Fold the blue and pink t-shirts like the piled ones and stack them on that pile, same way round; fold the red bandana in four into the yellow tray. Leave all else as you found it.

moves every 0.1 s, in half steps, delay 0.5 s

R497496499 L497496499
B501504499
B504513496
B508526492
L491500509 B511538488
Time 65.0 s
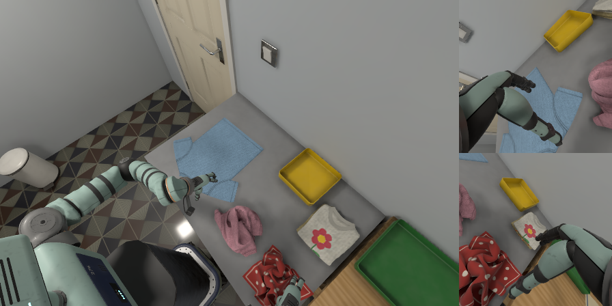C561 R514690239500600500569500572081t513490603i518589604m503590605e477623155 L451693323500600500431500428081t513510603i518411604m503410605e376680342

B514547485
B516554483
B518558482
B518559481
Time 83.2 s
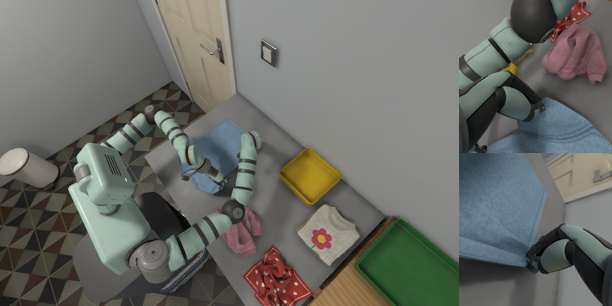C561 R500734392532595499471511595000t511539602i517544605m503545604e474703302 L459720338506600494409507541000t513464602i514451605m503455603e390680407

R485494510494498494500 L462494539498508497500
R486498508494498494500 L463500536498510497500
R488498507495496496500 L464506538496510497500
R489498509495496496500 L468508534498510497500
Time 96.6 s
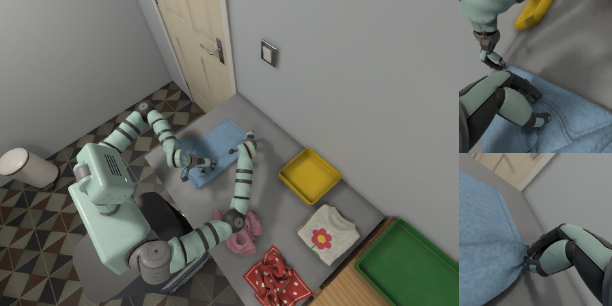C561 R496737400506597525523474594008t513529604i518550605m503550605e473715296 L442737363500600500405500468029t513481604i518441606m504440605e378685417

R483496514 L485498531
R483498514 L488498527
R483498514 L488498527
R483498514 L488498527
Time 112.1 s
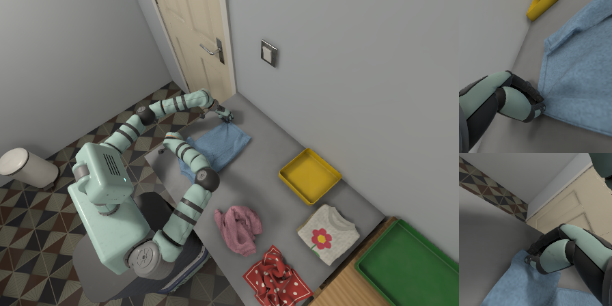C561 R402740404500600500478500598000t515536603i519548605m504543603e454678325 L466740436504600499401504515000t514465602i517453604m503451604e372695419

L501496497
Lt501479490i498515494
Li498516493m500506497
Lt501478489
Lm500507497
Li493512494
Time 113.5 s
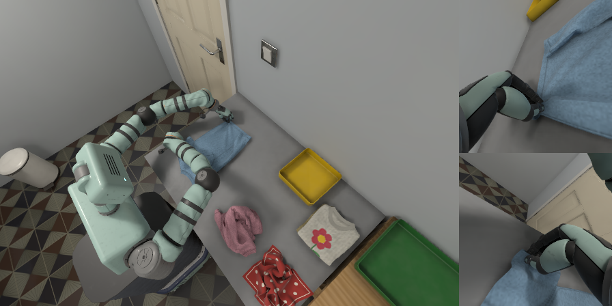C561 R402739404499600500477500597000t515536603i519548605m504543603e454678325 L466740435504600499401504515000t511463602i514454604m504454604e372695419

R517460477504488503500 L505484488504504503500
R521462472505488504500 L505484488504504503500
R525464468505486504500 L506486485504502503500
R528470464504486503500 L507486484504502503500t502477488
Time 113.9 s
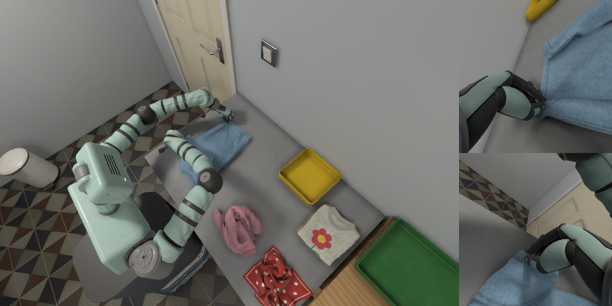C561 R403732402498600503471497596000t515537603i519548606m504543603e457675322 L467737435503600501401503517000t514463603i521455605m503454604e373694419

R531474460504486503500 L509488483504504503500
R533480457505486504500 L511490483505504504500i495516492
R535486456506486503500 L510492481
R537494455505486502500e538514449 L510494481502502503500
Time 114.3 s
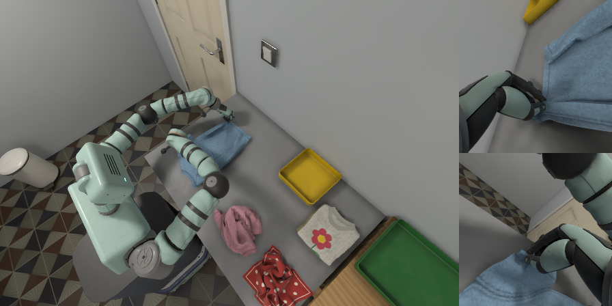C561 R407724398495600506463493593000t516537603i519548606m504543603e464673317 L468735433501600504402500519000t514463603i521455605m503455604e375692418

R535502456504484503500 L510496481505504504500
R534510458504484503500 L511498483505504504500
R533514461506486503500i498480491 L509500483504504503500
R528520464506488503500 L507502484504502503500
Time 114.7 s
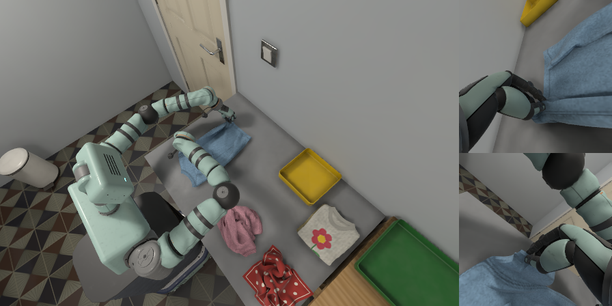C561 R414718390492599509453488588000t516537603i519548606m504542603e472673307 L470733431499600506402497521000t514463603i521455605m502455605e378690416

R524524469505488502500 L507502487504502503500
R521526472504486500500 L503504489502502503500
R517528477505488502500 L503506489502502503500
R513530482504490503500 L502506492504504503500
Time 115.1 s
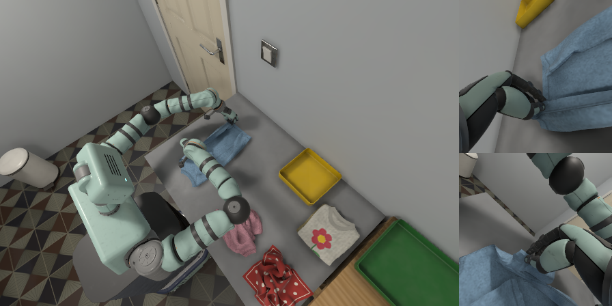C561 R423720380489599513443483580000t516537603i519548606m504542603e481680293 L473733427496599509403493524000t514463603i521455605m502455605e382689414

R508530486503490501500 L501504493
R506528490504490500500 L499504494502502503500
R503524494504492500500 L500504496502502503500
R502522495503492501500 L500504496
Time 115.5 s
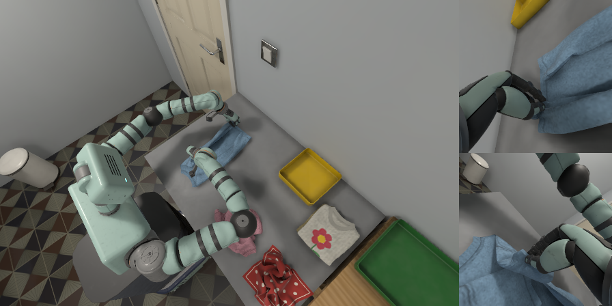C561 R428725374486598517436478574000t515537603i516549606m504542603e485688285 L475734425493599511404491525000t514463603i521455605m502455605e385689412

R500520496503494501500 L498502497503502501500
L496500497
hold
hold
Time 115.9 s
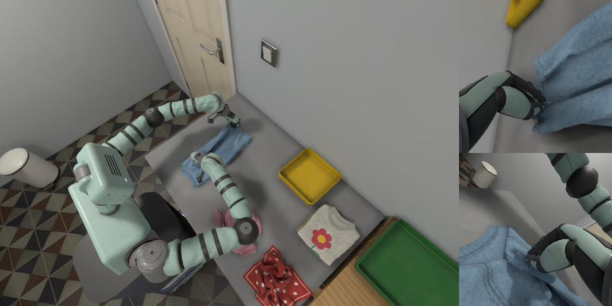C561 R430732371484597518431476568000t515537603i516549606m504542603e485693283 L475736424492599513404488527000t514463603i521455605m502455605e386690411

hold
hold
hold
R498500501 L496496497
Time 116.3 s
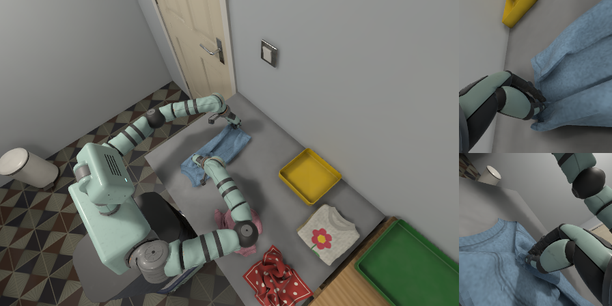C561 R431736371483597520429474565000t515537603i516549606m504542603e485698282 L476737424491598515405487528000t514463603i521455605m502455605e387690410

hold
L495496498
hold
hold
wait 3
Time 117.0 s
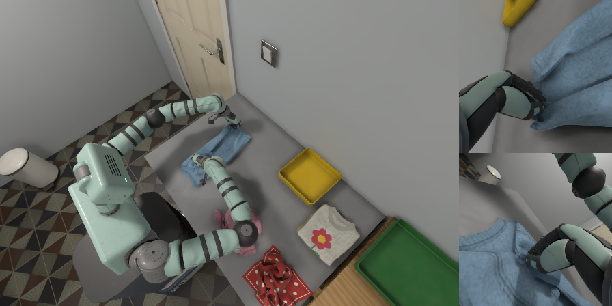C561 R430736371483597520429474565000t515537603i516549606m504542603e484698282 L476737424491598515405487528000t514463603i521455605m502455605e386690410

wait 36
R497496499497496495500 L499494498495498496500
R497496499492494490500t501517492i501483493m500497499 L498494501489498492500t502482491i496514494m501506497
R497496499490496490500t499505498i501491497m500503501 L497494502488500491500t500495498i497506498m501501499
R499496498490496490500t497495501i500499499m499507502 L498494501488500491500t499505501i498499500m501497500
R501496497491494491500t496490502i497504500m499510502 L502492499488500491500t499510501i497494500m501494500
R501496497492494490500t496491502i499502500m499507502 L501494497488500491500t500508502i498496500m501497501
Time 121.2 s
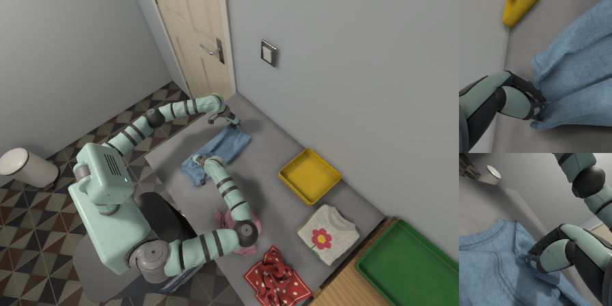C561 R431736371484597519428476564000t515537603i516549606m504542603e484697283 L476737424492599514405488528000t514463603i521455605m502455605e386690411

R500496496491494489500t498490501i500507500m500507501 L501496497488498491500t500510501i499492500m500494501
R500496496490494490500t499497500i500502500m500502500 L499496498488498491500t500504500i500497500m500497500
R503496496490496490500t500495500i500505500m500505500 L500496496488500491500t500505500i500495500m500495500
R503496496490496490500t501499500i500501500m500501500 L500496496488500491500t500501500i500498500m500498500
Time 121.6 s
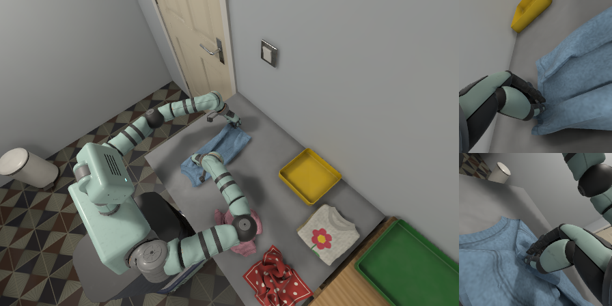C561 R431736371491599511424486563003t514533604i518548605m504548605e484693287 L476736424499600504404498528002t512467604i519453605m503452605e385692412

R503496494490494490500t501495500i500505500m500505500 L502496495488498491500t500504500i500495500m500496500
R505496493492494490500 L502496495490498490500i500497500m500497500
R510498492 L502496492493500495500
R516498491499500498500 L506496490
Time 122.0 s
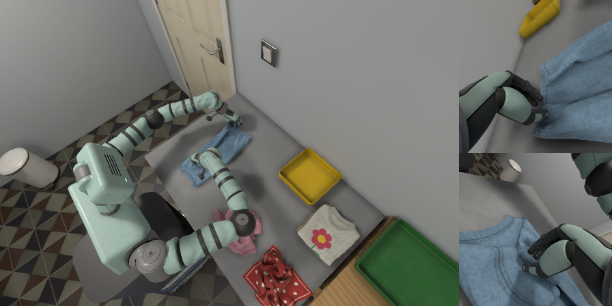C561 R432736370497600504421495561015t512525605i518553605m503553605e483690289 L477736424504600496404506527015t512474604i518447605m504447605e383694412

R525498488 L510496485
R533498486 L511496483
R533498486 L511496483
R533498486 L512496484
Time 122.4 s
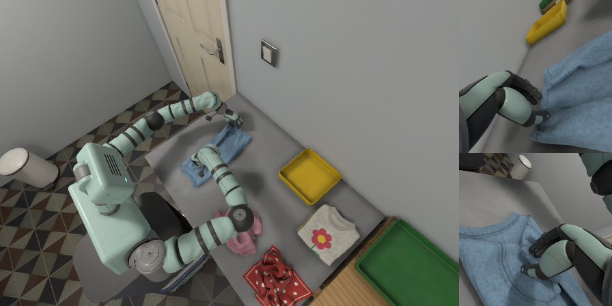C561 R433736369504600498418505558025t513521605i518558606m503558605e482686292 L478736423511598487404514526023t512478604i518443605m504443605e383697412

R533498486 L512496484
R535496485 L513496482
R534496483e506496483 L511496483
R532498484 L511496483e517492486
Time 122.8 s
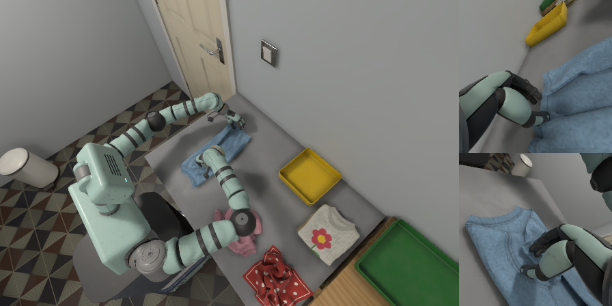C561 R439736367504600498419505558026t513520605i518558606m503558605e483686289 L481736420511598487404514526024t512479604i518443605m504443605e385697411

R526496485 L508496486e517492486
R522494486 L504494491e515496485
R517492486500508500500 L495490491504496503500
R513488486501518502500 L489484492507494505500
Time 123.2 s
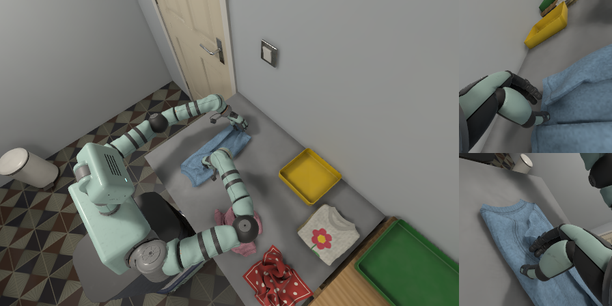C561 R448736363504600498419505558026t513520605i518558606m503558605e485686283 L484736417511599487404514526024t512479604i518443605m504443605e389697408

R506478485502520503500 L480474493508492507500
R503470485502520503500 L472466490508492507500
R502462483503520501500 L465458490508492507500
R497456483503520501500 L458452491508492510500
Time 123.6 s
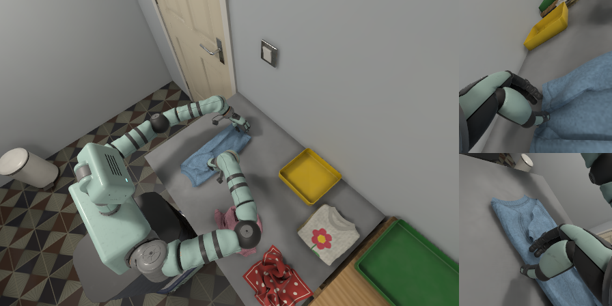C561 R453736361504600498419505559026t513520605i518558606m503558605e486686280 L486736415510599487404514526024t512479604i518443605m504443605e390695406

R493452483502520503500 L452446492508492510500
R491454484502520503500 L452446492507492508500
R492468490501512502500 L468466495
L487486498501500502500
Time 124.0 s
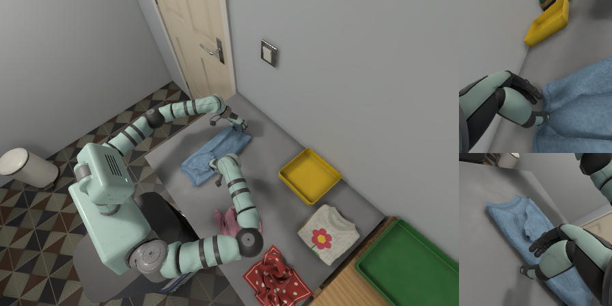C561 R455730357502600499430502572026t513520605i518558606m503558605e488682272 L481729414506600495402507520024t512479604i518443605m504443605e383690413

R500498500
hold
hold
hold
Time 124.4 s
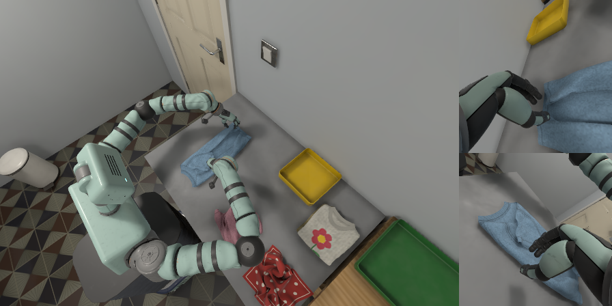C561 R454721354500600500440500580026t513520605i518558606m503558605e488676266 L472720413501600500401501515024t512479604i518443605m504443605e376682418

R496496497
R496496497 L497494499
hold
hold
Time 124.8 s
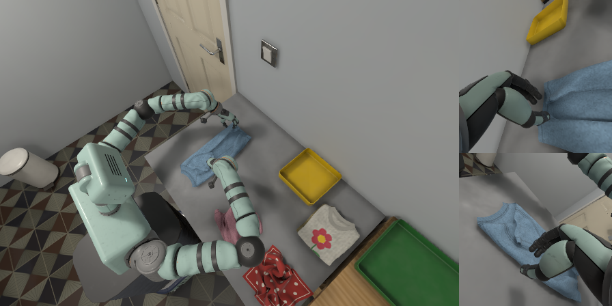C561 R454721355500600500440500580026t513520605i518558606m503558605e488676266 L472720413500600500401500515024t512479604i518443605m504443605e376682418

hold
R497490499 L496490497
R496476497e496498500 L496474497e507494487
R496460497502500499500e490488499 L496456497502500499500e506484478
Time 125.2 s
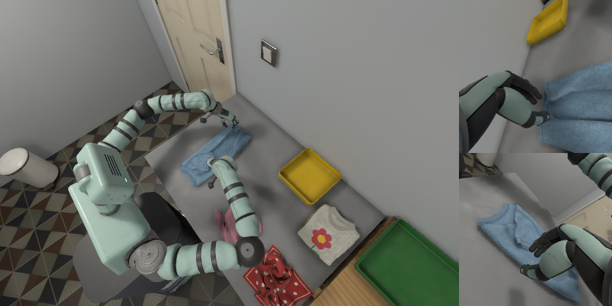C561 R454721354500600500440500580026t513520605i518558606m503558605e488676266 L472719413500600500401500515024t512479604i518443605m504443605e376682418

R495446496e486478499 L495444496e508474473
R495446496e485476502 L494446494e511474471
R499452498e485474502 L498450497e511470471
R501460502e485474502 L500460500e511470471
R501462502e486474503 L501462502e510470472
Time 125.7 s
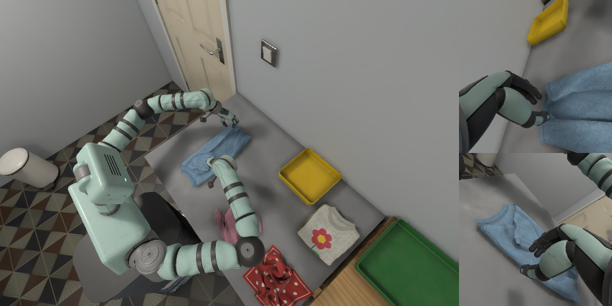C561 R454719354500600500440500580026t513520605i518558606m503558605e488675266 L472717413500600500401500515024t512479604i518443605m504443605e376681417

R500462500e487474501 L498464501e510472472
R497462499e486476503 L496464497e511474471
R497464499e486478503 L497466499e512472468
R499472498e486482503 L499472498e516474466
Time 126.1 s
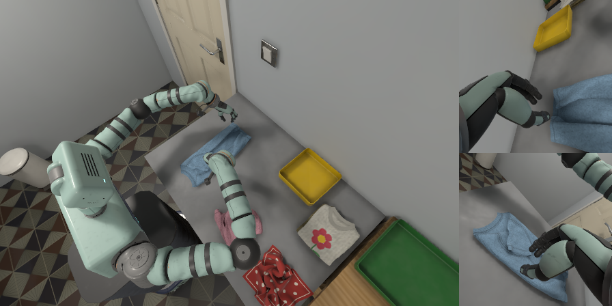C561 R453707354500600501440499580026t513520605i518558606m503558605e484669265 L471705412501600501401501515024t512479604i518443605m504443605e376674412

R500484500e486492503 L500488500500500500500e515484469
R500496500498500501500e492504507 L498500501e514498481
L497502499
hold
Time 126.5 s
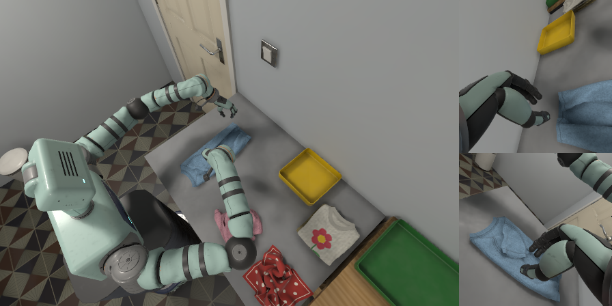C561 R453699354500600501440499580026t513520605i518558606m503558605e481662265 L472697413501600501401500515024t512479604i518443605m504443605e378667407

L497492499500500500500
L496492497
R495498496502504499500 L488494495500498500500i500499500
R492506493502510499500 L472502490500496500500
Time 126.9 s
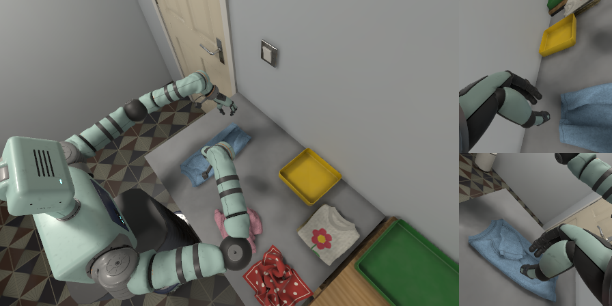C561 R453696354499600500440500580026t513520605i518558606m503558605e479660265 L472695413500600500401500515024t512479604i518443605m504443605e379664401

R486514492502514499500t500499500i500501500m500501500 L456508488499494498500t500501500m500499500
R483518491500518500500 L447512486499492498500
R483522489500520500500 L441514485499492498500t500502500i500499500m500498500
R482524487502522499500t500499500 L438516484499490498500m500499500
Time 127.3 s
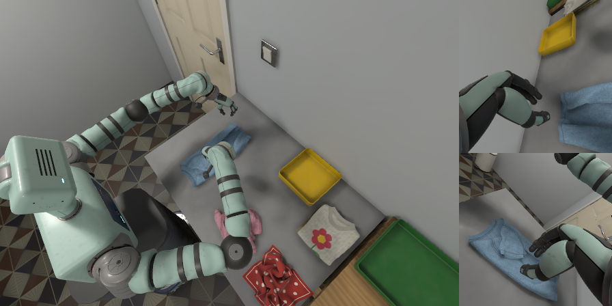C561 R454696354499600500440500580026t513520605i518558606m503558605e479660265 L472695413500600500401500515024t512479604i518443605m504443605e379664401

R482526487502524499500t500499500i500501500m500501500 L436518480500490500500i500499500m500499500
R480528488502526499500 L435520477500490500500i500499500
R480530488501528502500t500499500i500501500m500501500 L434522475499488498500t501502500i500499500m500499500
R478532489501530502500t500499500i500501500 L432526472499488498500i500499500m500499500
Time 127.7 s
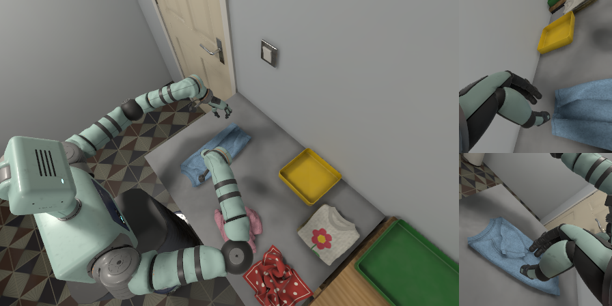C561 R451700353500600501450499587027t513520605i518559606m503559606e479662261 L463697410501600500401501510025t512479604i518442605m504442605e366670410

R475532489502530499500t500498500i500501500m500501500 L432528469499488498500i500498500m500498500
R475532489502532499500 L435530465499486498500t500501500
R476532490502532499500i500501500m500502500 L437532461499486498500t500502500i500498500m500498500
R477534492503532501500t500499500i500501500 L443532459499486498500
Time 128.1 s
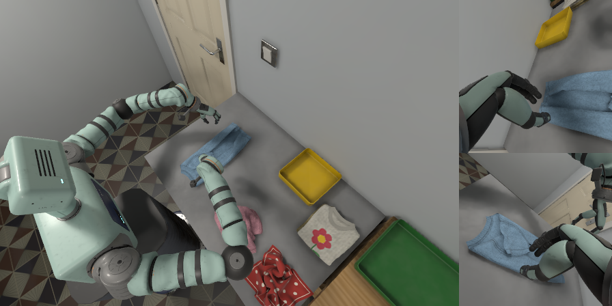C561 R447707350500600502468498595028t513519605i518560606m503560606e479664258 L449702406502600501400502502028t512481604i518441605m504441605e351675415

R478532494503532501500 L449534453500486500500t500501500
R475530496502528499500 L452538447500488500500
R473530497502524499500 L452538442499490498500
R471528498500522500500 L451538440499490498500
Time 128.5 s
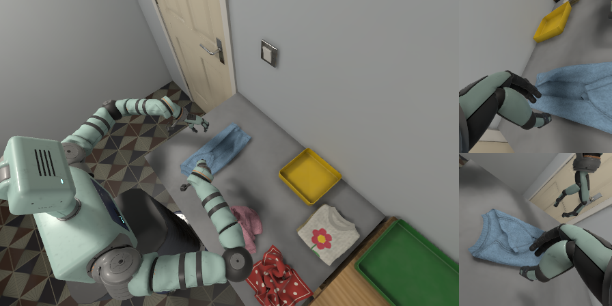C561 R442715348501600503491497600031t513517605i518561606m503561606e479669259 L435709399505600501400505492031t513482604i518439605m504439605e337678417

R472526499500522500500 L454540441500490500500
R475524500502520499500 L460540444502492499500
R478524501502520499500 L468538454501492497500
R484524500502520499500 L474534466499492498500
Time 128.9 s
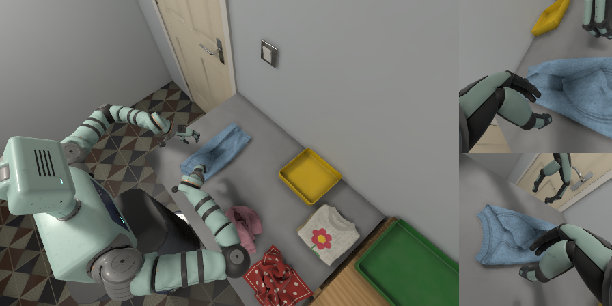C561 R438722348501600504511496599033t513517605i518562606m503562606e477676261 L425717391506600501402506483033t513483604i518438605m504438605e331682416

R490524499502516499500 L482532476500494500500
R495524498500510500500 L490528485500496500500
R497522499500504500500 L495524491500498500500
R499520498 L497520495
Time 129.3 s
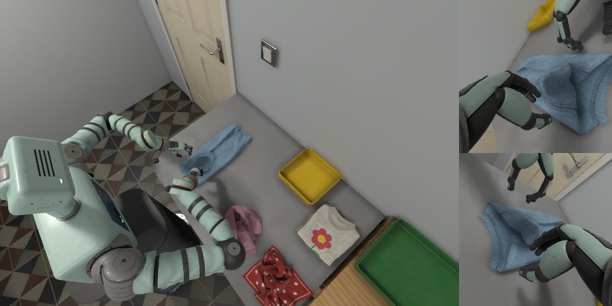C561 R432728348502600504527495596033t513517605i518562606m503562606e473684266 L415726378507600502403507476033t513483604i518438605m504438605e327691412

R501518497 L498518497
R501516497 L498516497
R499510498 L498510497
hold
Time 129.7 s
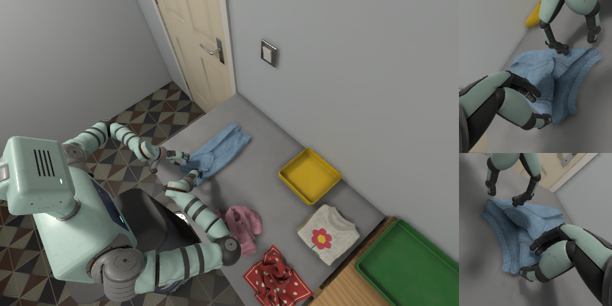C561 R430734348503600505539495592033t513517605i518562606m503562606e470691268 L411734373508600502405508471033t513483604i518438605m504438605e324698408

R499500498 L500498500
hold
hold
hold
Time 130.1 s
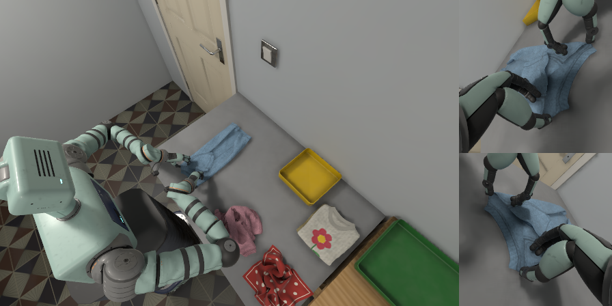C561 R430739348503600505539494592033t513517605i518562606m503562606e469694267 L410739372508600502405508471033t513483604i518438605m504438605e323701407

hold
L500498500
L502500499
Ri500501500
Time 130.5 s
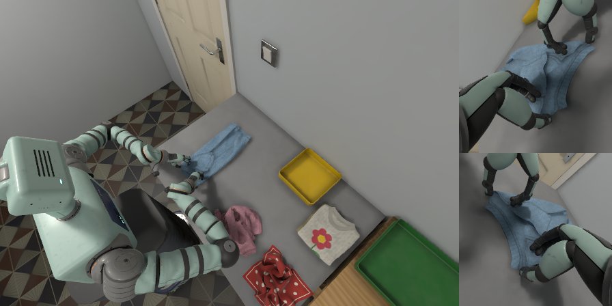C561 R430739348503600505539494592032t513517605i518562606m503562605e468694267 L410739372508600502405508471033t513483604i518438605m504438605e323701406

Ri500501499
hold
Rt500502500i500499500m500498500 Lt500498500i500502500m500502500
Rt500505499i500497500 Lt500495500
R500498500t501510498i500494499m500497499 L500498500t501490498i500506499m500503499
Rt501516496i500490498m500494498 L502498499t501483496i500511498m500506499
R498498501t502520494i499486497m500492498 L502496499t502480494i499514497m500508498
R499498503t502519493i499487496m500492498 L502496499t501483494i499512496m500507498
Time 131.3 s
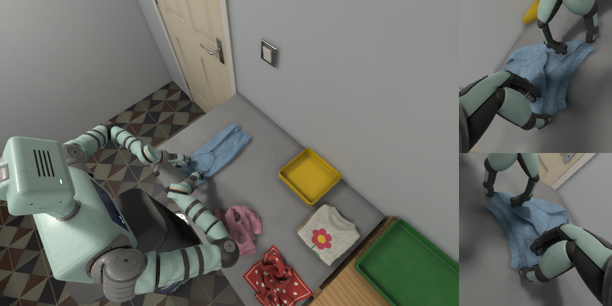C561 R430740348503600505539494592032t513517605i518562605m503562605e468694267 L411739373508600502405508471033t513483604i518438605m504438605e323701406

R501498502t501513495i499490497m500494498 L502498499t501490497i500508498m500506499
Rt500507498i500493498m500495499 L502498499t500495499i500505499
R500498500 L502498499t500494499i500506499m500504500
R501498502t501507498 L503498501m500504499
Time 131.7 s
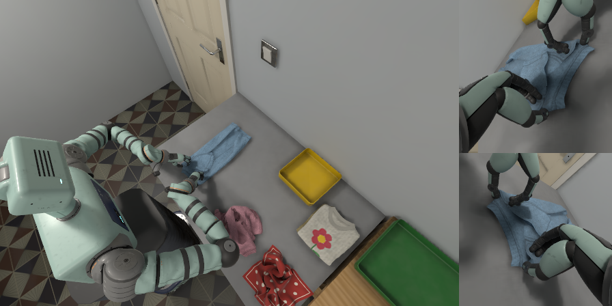C561 R430740349503600505539494592010t514532601i518553603m503557604e468694267 L411739373508600502405508471010t514468601i518448604m504444604e323701406

Rt500508497i500492498m500496500
R501498502 L502496499t500495498m500504499
Rt500510496i500490497m501496499 L502496499t500494498i500507498
R500498500t501513495i499488496m501495499 L502498499t500490496i500510497m500505499
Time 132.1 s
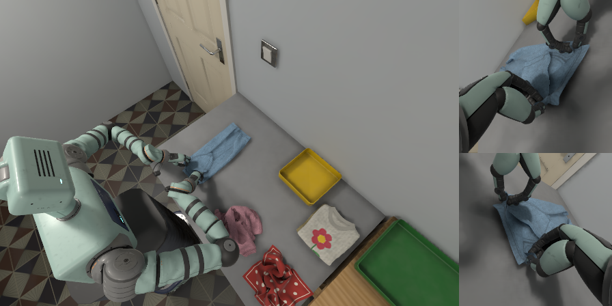C561 R430740349503600505539494592001t514537600i517549603m503552603e468694268 L412739373508600502405508471002t515464601i517451604m504448604e323701406

R499498503t501515493i499487495m500494498 L502498499t500487494i500512495m500505498
Rt501517492i499486494m500494498 L502498499t501483492i499514494m500507498
R501498502t502518491i500485493m500493497 L503498501t501482491i499515493
Lm501507497
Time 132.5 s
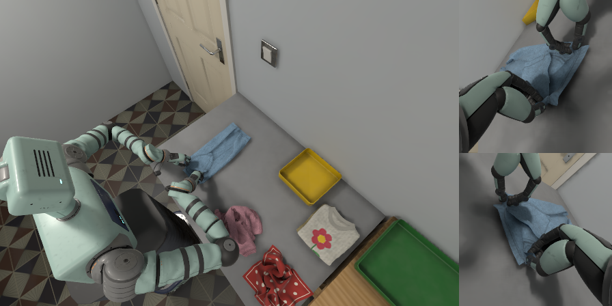C561 R431740350503600505539494592000t514536601i518549604m503550604e468694268 L412739373508600502405508471001t515464601i517451604m503450604e324701406

R501498502i499484493 L502498499t501481491i499516493m501507497
Rt501518491 L502498499
hold
Lt500481490i496517493m500507497
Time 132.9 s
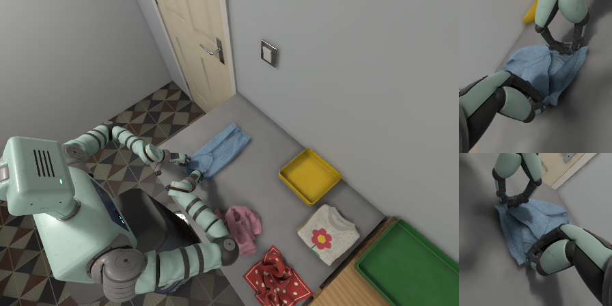C561 R431740350503600505539494592000t514537601i517549604m503548604e468694269 L413739373508600502405508471000t515464602i518451604m503452604e324701406

Rt501519491
Lt500480490
hold
Ri498483493m501492497 Li503518493
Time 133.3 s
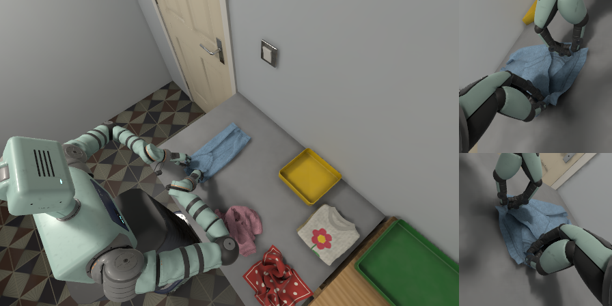C561 R431739351503600505539494592000t515537602i519549604m503548604e468694269 L413739373508600502405508471000t517463602i520451605m504453604e325701406

Rt501519490 Li503518492m501506497
hold
R499500498i497483492 Lt500479489
Lt499479489m500507497
Li493516493
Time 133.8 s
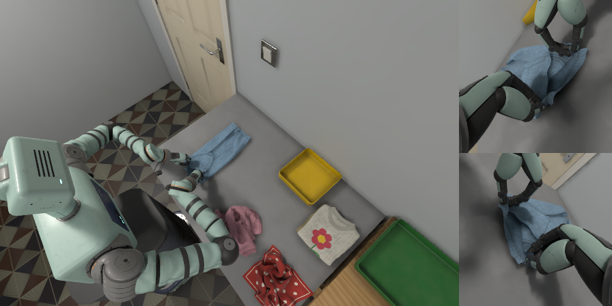C561 R431739351503600505539494592000t515537602i519549605m503548604e468694269 L413739373508600502405508471000t514463602i514451605m503454604e325701406

Lt500478489i493515493
R499496498 L499494498
R499484498e506488506 L499482498
R500468500t501520489e509480509 L500468500m501508496
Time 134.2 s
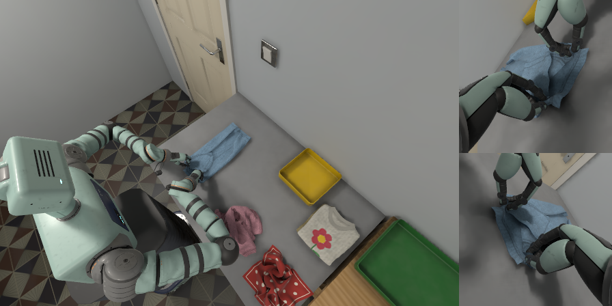C561 R431739351503600505539494592000t516537602i520548605m504548604e468694269 L413739373508600502405508471000t516464603i524453605m504454604e325701406

R500456500e510476510 L501458502
R501450502m500492496e510472510 L503450501t503480489
R502444503 L505444502m500509496
R506438506 L506440503
R508438507 L507438505
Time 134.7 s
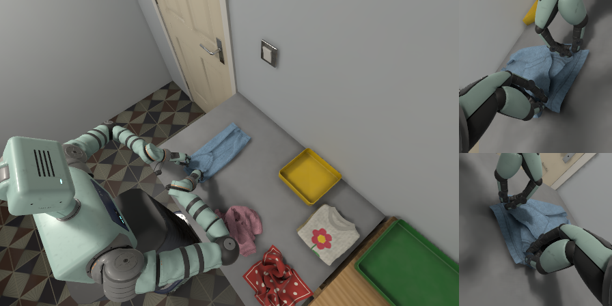C561 R431737351503600505539494592000t516537602i520548605m504548604e469692270 L413737373508600502405508471000t513462602i524456604m503454604e326700407

R509438509 L509438509
R513440511 L513440511i493511495
R516444512 L515442515
R517448514 L515448515i494512495
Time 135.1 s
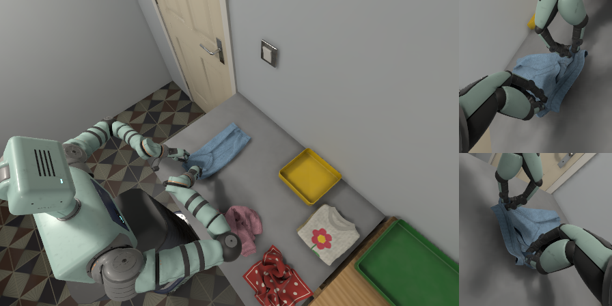C561 R432726352503600505539494592000t516537602i520548605m504548604e472685272 L414726374508600502405508471000t513462602i524456604m504453605e329695411

R517452514 L518454515i498516492
R516460512 L515460515
R512470509 L511468512i500518491
R505482504 L505482504t506481490
